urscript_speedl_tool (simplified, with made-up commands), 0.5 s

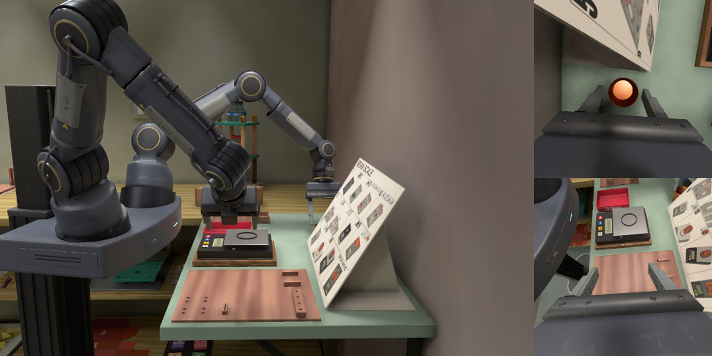R -76 285 919, -2 71 71, 100 0 3, 90. L 184 393 1304, 1 94 -34, -100 0 -3, 69. Base. Camera 443, 0 19 98, 100 -1 0

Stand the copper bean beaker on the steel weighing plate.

right: speedl(in_tool([0.000, 0.000, 0.000, 0.00, 0.00, 0.00]), a=5)
right: rq_move(45)
left: speedl(in_tool([-0.011, 0.000, 0.033, 0.00, 0.00, 0.00]), a=5)
left: rq_move(95)
set_base([0.000, 0.000, 0.000])
